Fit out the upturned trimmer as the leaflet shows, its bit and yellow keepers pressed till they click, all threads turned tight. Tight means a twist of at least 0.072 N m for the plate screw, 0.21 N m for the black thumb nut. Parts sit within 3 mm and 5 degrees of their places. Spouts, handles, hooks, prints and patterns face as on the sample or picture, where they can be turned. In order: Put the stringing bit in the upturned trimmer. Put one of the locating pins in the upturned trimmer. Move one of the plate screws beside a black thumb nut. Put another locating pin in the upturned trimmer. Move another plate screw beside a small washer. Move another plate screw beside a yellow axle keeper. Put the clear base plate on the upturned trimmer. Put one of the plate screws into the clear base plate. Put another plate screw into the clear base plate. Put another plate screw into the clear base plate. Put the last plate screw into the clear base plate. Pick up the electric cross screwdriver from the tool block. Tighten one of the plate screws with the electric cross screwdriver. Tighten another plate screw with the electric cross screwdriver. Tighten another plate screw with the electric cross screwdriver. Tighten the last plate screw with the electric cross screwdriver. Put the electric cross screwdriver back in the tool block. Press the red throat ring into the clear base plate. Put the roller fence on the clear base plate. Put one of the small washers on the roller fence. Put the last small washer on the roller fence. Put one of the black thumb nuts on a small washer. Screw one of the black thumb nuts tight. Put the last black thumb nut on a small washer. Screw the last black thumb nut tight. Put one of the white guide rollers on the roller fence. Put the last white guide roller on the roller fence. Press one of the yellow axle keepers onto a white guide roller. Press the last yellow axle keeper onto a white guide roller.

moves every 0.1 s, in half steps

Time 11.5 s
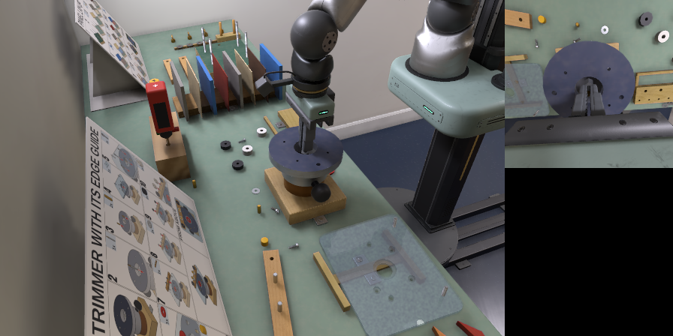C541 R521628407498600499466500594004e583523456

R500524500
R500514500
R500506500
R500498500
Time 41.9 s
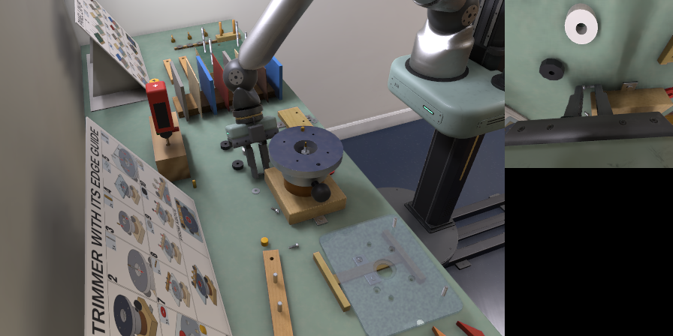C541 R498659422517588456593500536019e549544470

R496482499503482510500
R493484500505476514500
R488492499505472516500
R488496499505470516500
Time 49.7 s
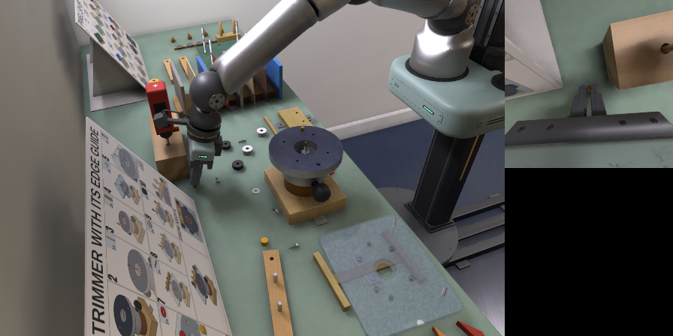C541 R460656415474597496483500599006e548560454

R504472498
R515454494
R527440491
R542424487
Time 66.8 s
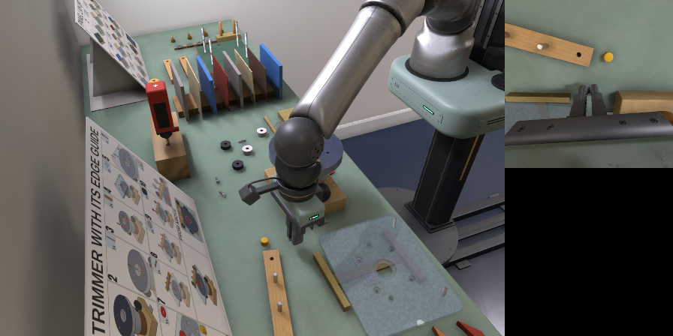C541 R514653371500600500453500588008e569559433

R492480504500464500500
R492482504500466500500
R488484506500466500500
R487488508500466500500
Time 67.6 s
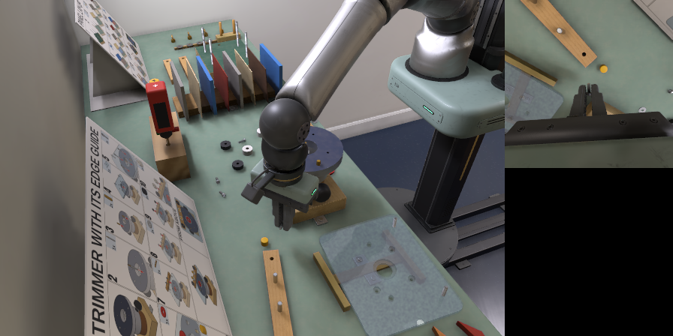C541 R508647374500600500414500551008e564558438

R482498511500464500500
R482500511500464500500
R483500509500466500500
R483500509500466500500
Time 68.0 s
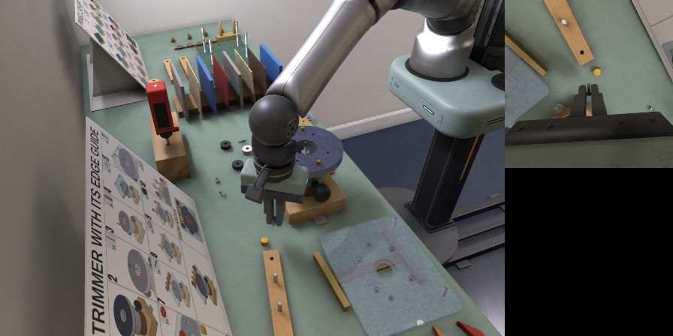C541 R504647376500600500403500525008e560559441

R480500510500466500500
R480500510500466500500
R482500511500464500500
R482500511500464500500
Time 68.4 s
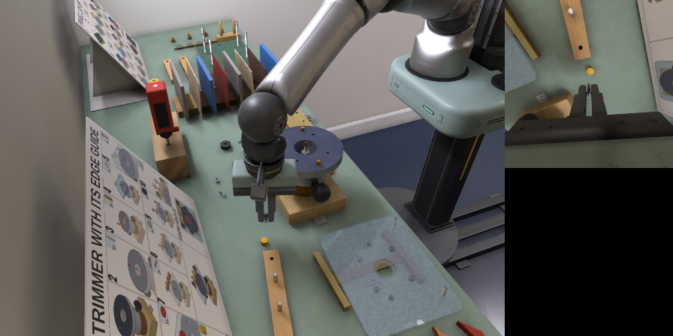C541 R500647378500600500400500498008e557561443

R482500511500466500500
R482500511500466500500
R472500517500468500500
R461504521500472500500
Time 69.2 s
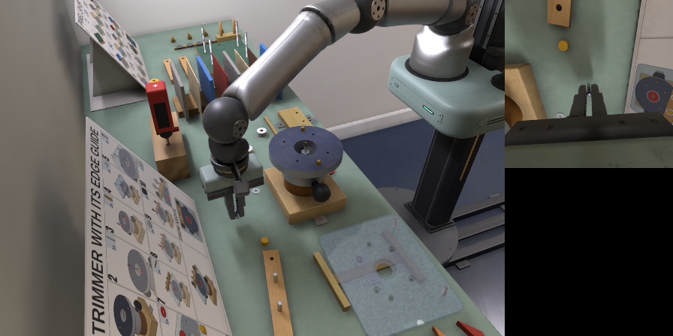C541 R485655387501600500407500464008e548573447

R497534500
R500520500
hold
R501502498
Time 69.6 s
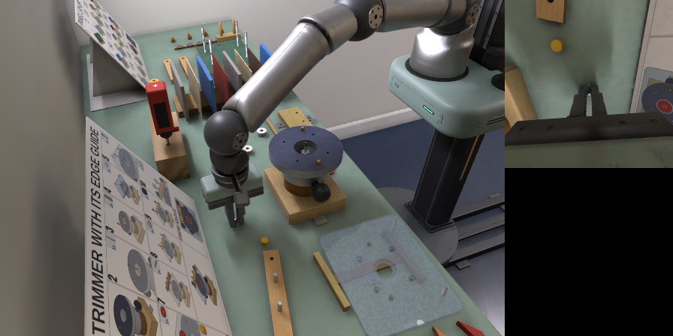C541 R484660387500600500407500464008e548576446

R500500500
hold
R500500500500500500510
R500500500500500500508
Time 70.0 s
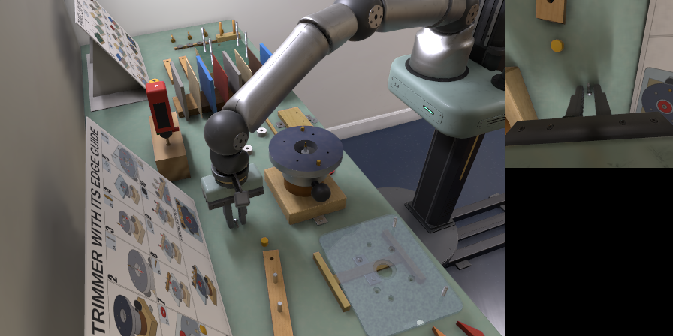C541 R484660387500600500407500464018e548576446

hold
hold
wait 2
R498490499500500500540
R497476498500500500540
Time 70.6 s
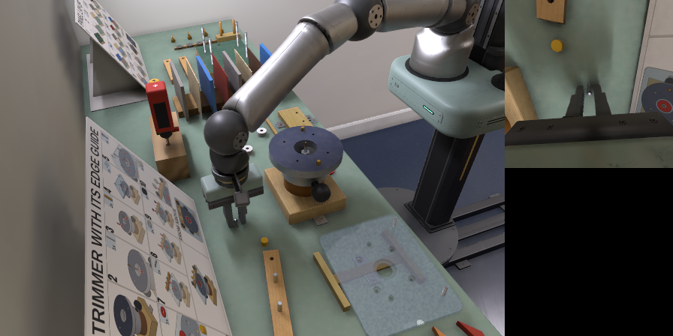C541 R484659387500600500407500464016e548575446

R497454490500500500540
R503442482500502500530
R537448471501502498500
R575460464501502498500
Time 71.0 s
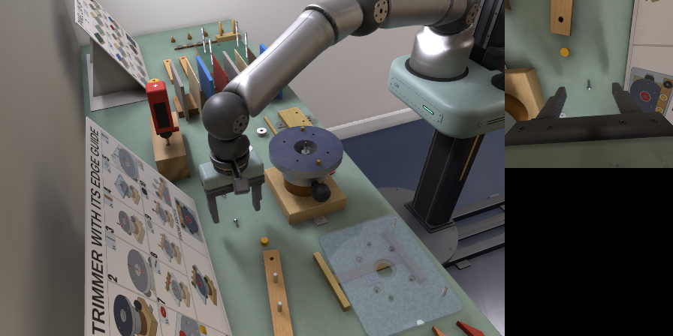C541 R487649383501600500406501465075e550571445

R592470462501504498500
R597480465501504496500
R598490467501504496500
R599492465
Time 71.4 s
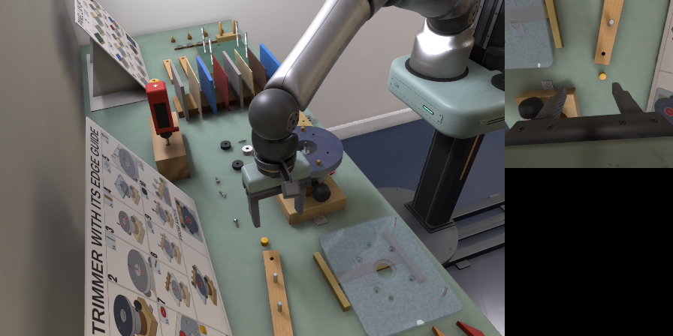C541 R509644375502600501405502468075e560556443

R599492465501504498500
R600494468
R600496468501504496500
R601498466
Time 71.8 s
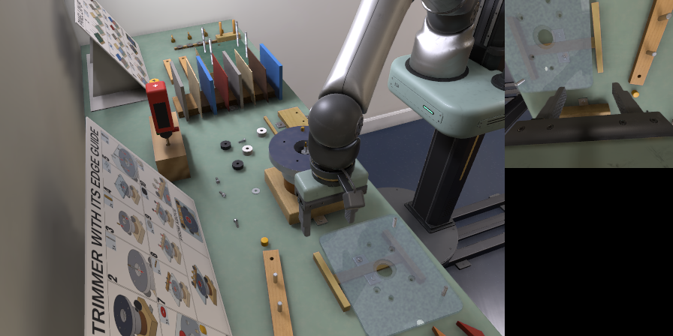C541 R531642367504600501404504471075e570548439

R600500468501502498500
R600500468501504498500
R597502468502504497500
R593504470
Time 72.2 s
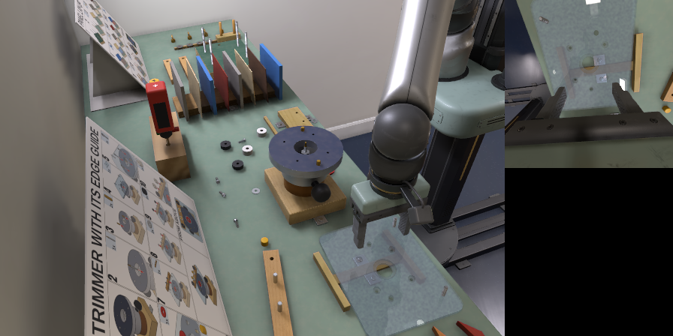C541 R553643360505600502404506473075e579545435

R571514479
R545520487498502499500
R520522493
R507516498
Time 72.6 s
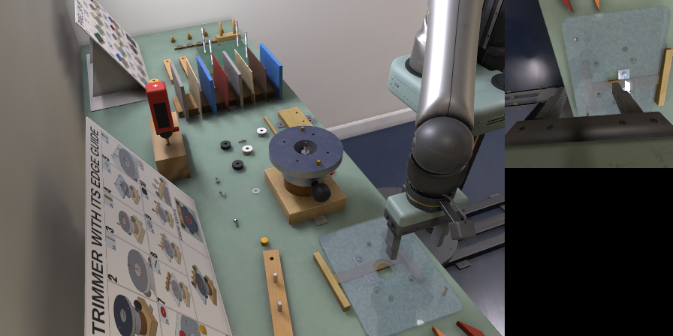C541 R565646357506600502404506474075e584545432

hold
hold
R500500500
hold
R500502500
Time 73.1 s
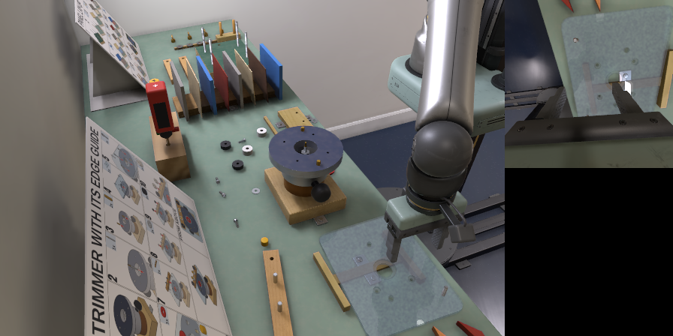C541 R565647357506600502404506474075e584546432

R499514502501498498500
R499526502
R500532503501498498500
R502528501
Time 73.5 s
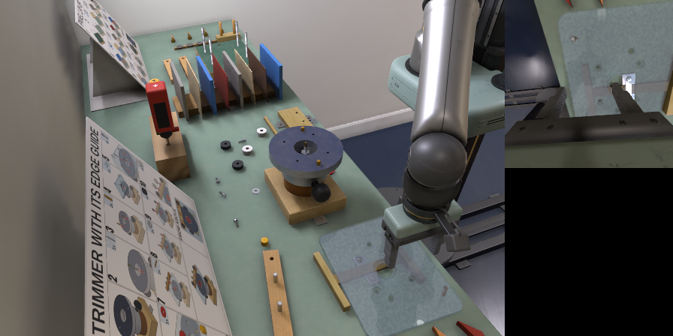C541 R565653357507600503404508473075e583548431

R500520500
R500512500
R502504501
hold
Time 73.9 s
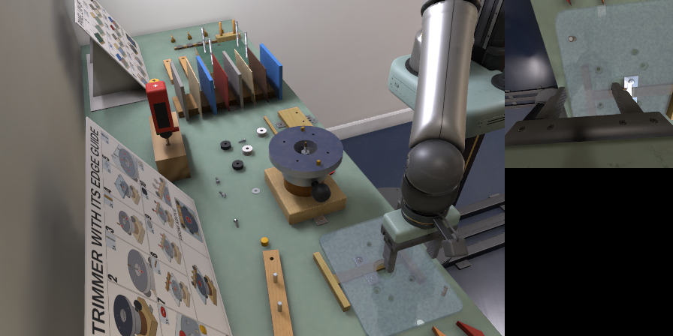C541 R565655357507600503404508473075e582550430

hold
hold
R500500500500500500460
R500500500500500500460
R500500500500500500490
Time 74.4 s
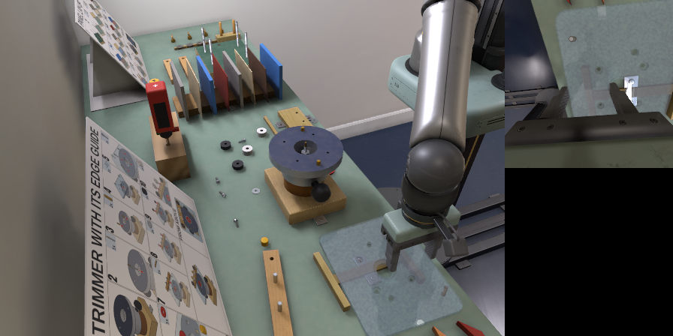C541 R565655357507600503404508473067e582550430

R500500500500500500490
R500500500500500500490
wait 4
R500484500
R501466498
R502446494499508502500
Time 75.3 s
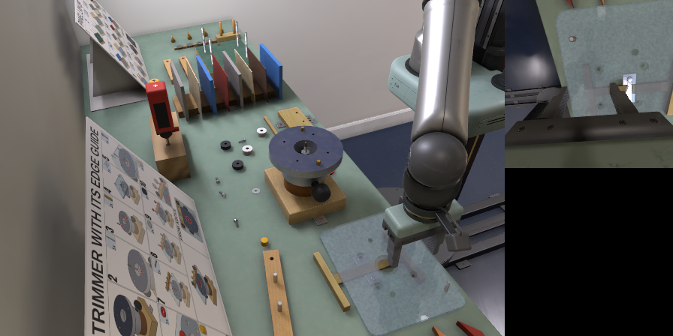C541 R565650357508600503404508474067e583548431

R505436494500516503500
R506438492500524503500
R505446494500532503500
R501454496503534502500
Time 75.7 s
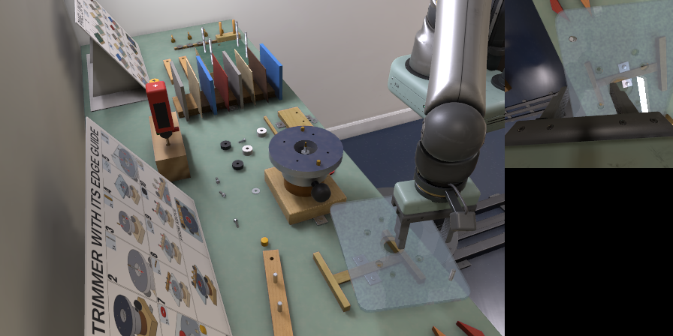C541 R566638356507600502400507495067e586543433

R498460499503534502500
R495466504502536504500
R490466507500536503500
R487466510500534503500
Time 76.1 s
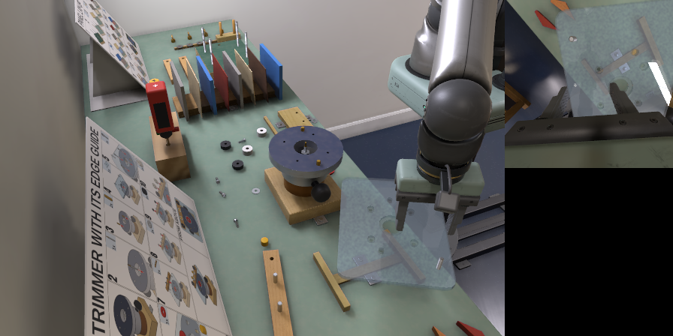C541 R565630357506600502403506523067e589539435

R483470512503536502500
R482474514503536502500
R478476516502534504500e512484507
R478478519502534504500
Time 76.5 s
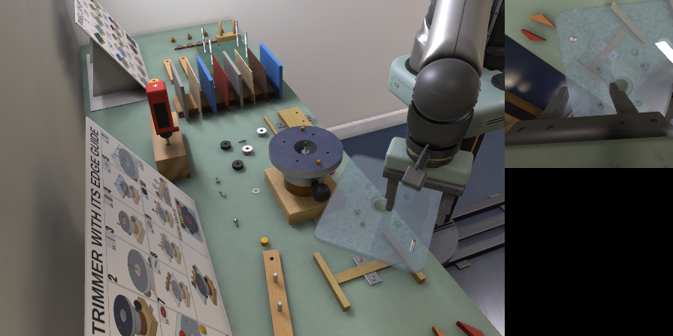C541 R560625360505600502413504549067e591536437

R478480519502536504500
R476482522502536501500
R474484521503534502500
R474486521502534504500
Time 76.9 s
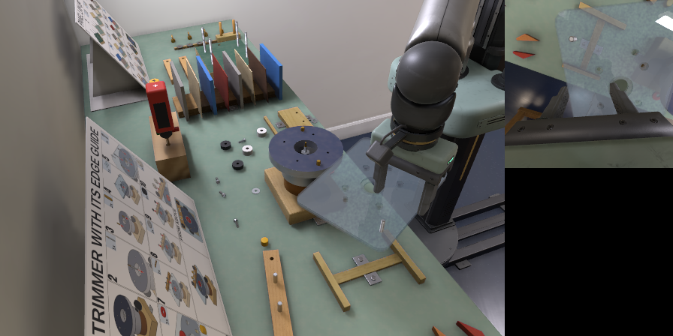C541 R555622364504600502430502571067e591533439

R474486521502536504500
R475488523502536501500
R473490522502534501500
R474490521503534502500
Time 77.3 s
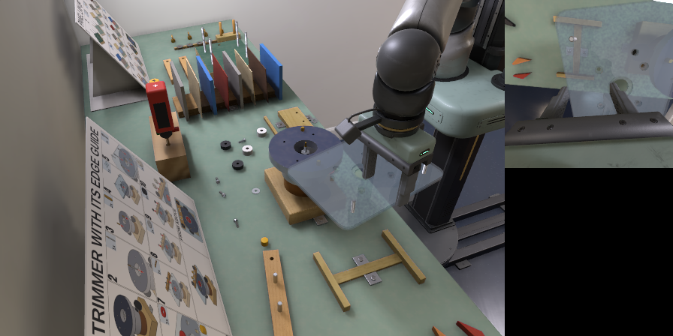C541 R549620369504600501452501588067e591531441

R474490521503536502500
R476492522503536502500
R472492524502536501500
R475492523502534501500
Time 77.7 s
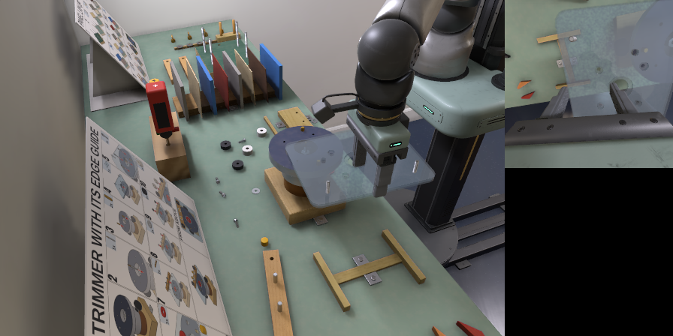C541 R543618374504600501479500598067e591529443

R473492522503534502500
R476492522503536502500
R473494522500536503500
R473494522500534503500
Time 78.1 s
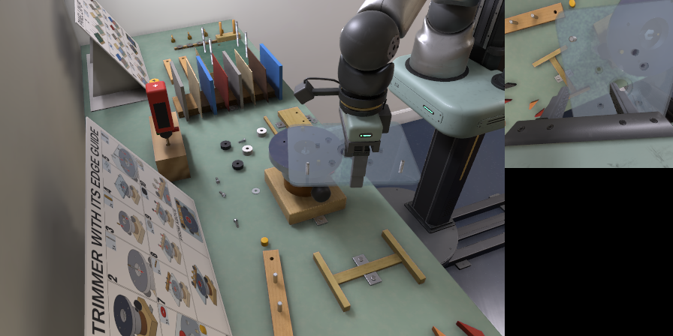C541 R537617379502600501507499600067e591528444

R475496523502536501500
R475496523503536500500
R473496522502534501500
R473496522502534501500
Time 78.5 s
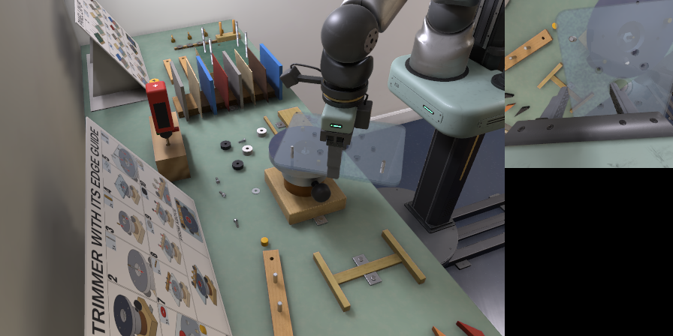C541 R532617384502600500535499594067e590528445

R475496523502536501500
R475496523502536501500
R475496523502536501500
R473498522502536501500
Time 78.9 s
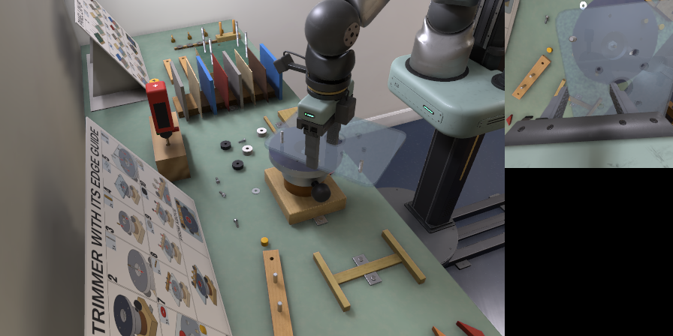C541 R526616389501600500560499580067e589528446

R473498522503534500500
R475498523503534500500
R475498523500536500500
R473498525500536500500
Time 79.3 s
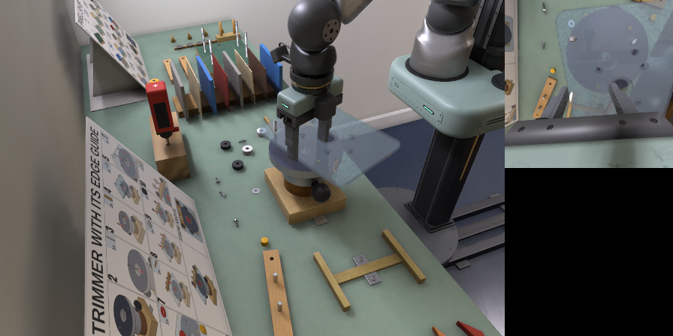C541 R520617394501600500580499560067e587528446

R471498525502534501500
R465500529502534501500
R463502532500532500500
R464510531500524500500
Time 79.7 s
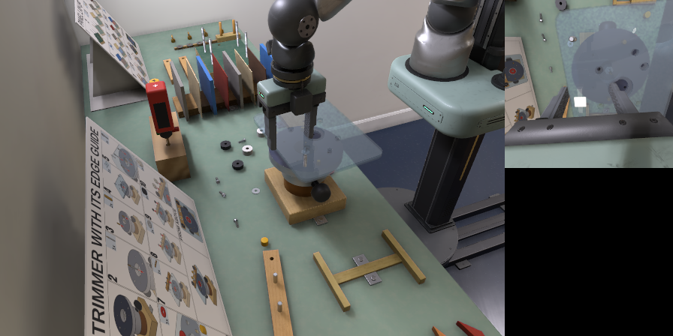C541 R512617401500600500592500538067e585529446

R473518525500514500500
R486518515501506498500
R496512505501502498500
R500506500
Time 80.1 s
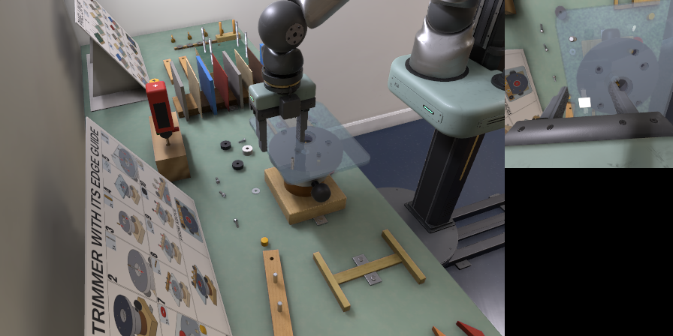C541 R509621403500600500594500534067e582531446

hold
hold
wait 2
R501502498500500497500
R501506498
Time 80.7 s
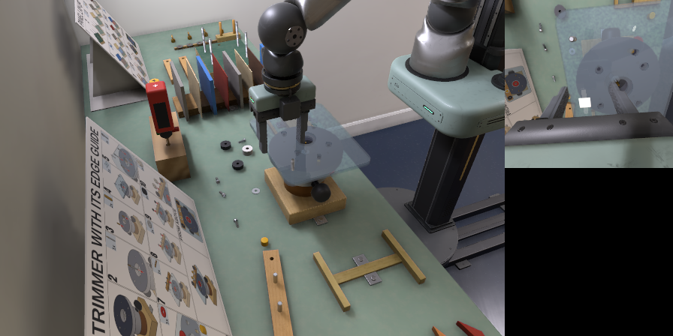C541 R509622403500600500594500534067e582531446

R502508501
R502508501
R500510500e503506492
R500510500
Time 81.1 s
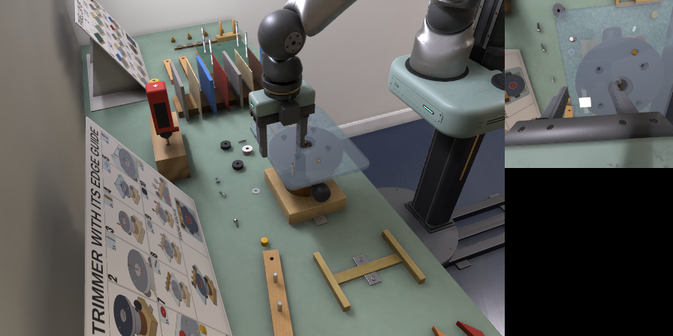C541 R509625403500600500594500534067e582532445

R502506501
hold
hold
R500502500500500500510
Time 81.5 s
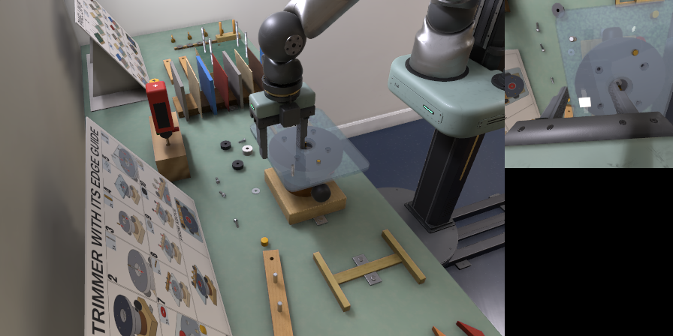C541 R509626403500600500594500534069e582533444

R500502500500500500505
hold
hold
hold
hold
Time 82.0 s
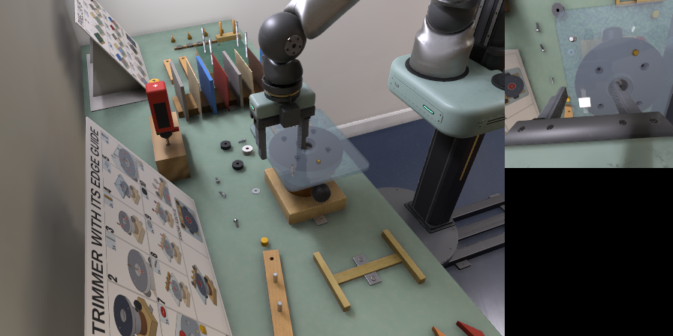C541 R509626403500600500594500534072e582533444

R500490500
R500478500
R494466501
R482464501500498500500
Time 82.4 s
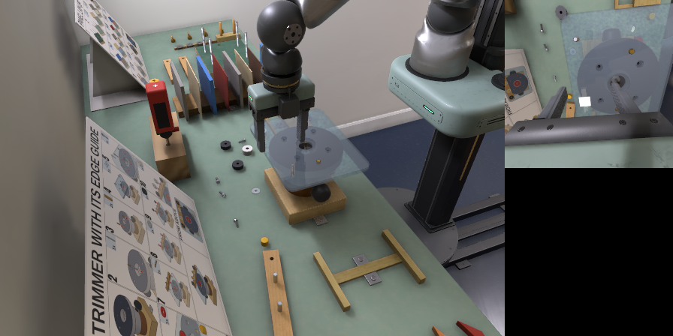C541 R508620403500600500594500534072e582531445

R450474502502492501500
R418488503503488502500
R405506503505486504500
R405520506505486504500
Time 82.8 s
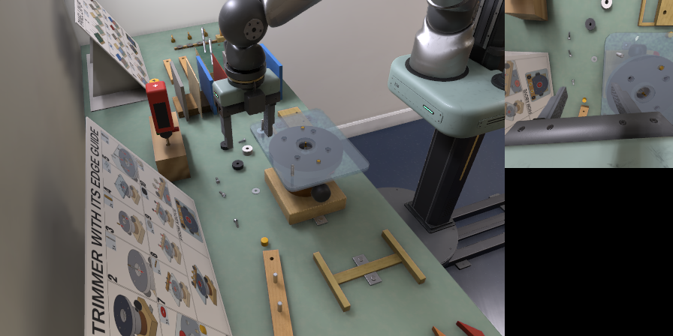C541 R491619404498600503590501543072e572540445

R414540505505486504500
R425560506505484504500
R450578502503484502500
R476588502503486502500
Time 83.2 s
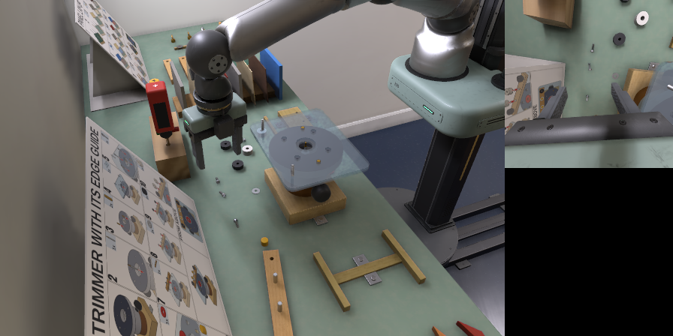C541 R477633405496600506585500553072e558557444

R496592502505488504500
R508588499505488504500
R511570498503492502500
R509550502
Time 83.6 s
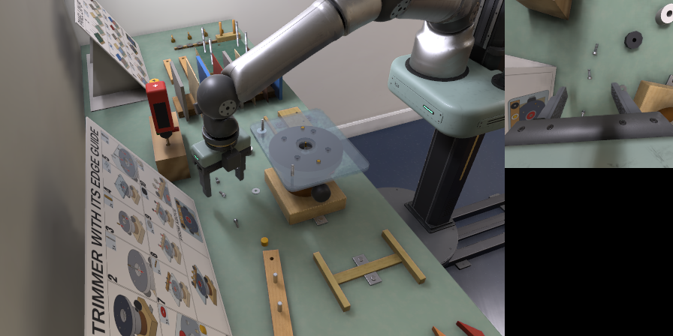C541 R478651405494599509581500559072e557564441

R503530502
R502518501
hold
hold
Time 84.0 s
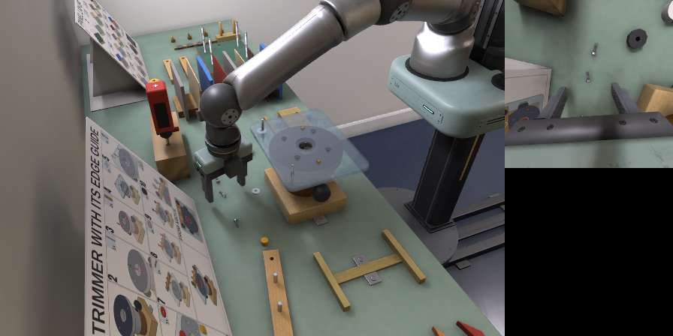C541 R478654405494599509581500559072e557565440

hold
R499518502500500500460
R498534503500502500460
R496530502500502500460
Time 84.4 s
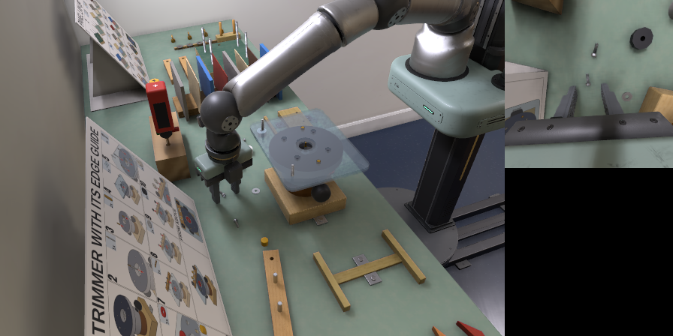C541 R478659406494599509581500558030e557567440

R499516502500500500481
R500508500
hold
R500502500
hold
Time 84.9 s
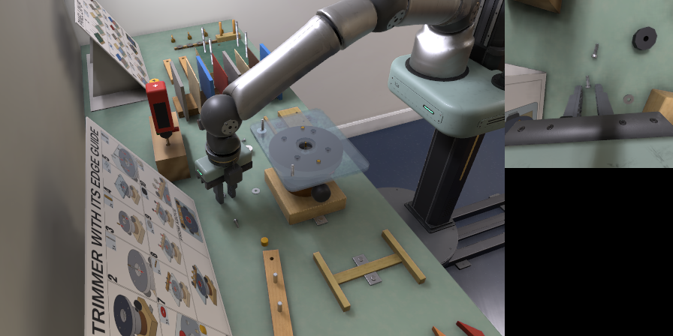C541 R478660406494599509581500558020e556569440

R500502500500500500480
hold
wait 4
R500492500
R500478500
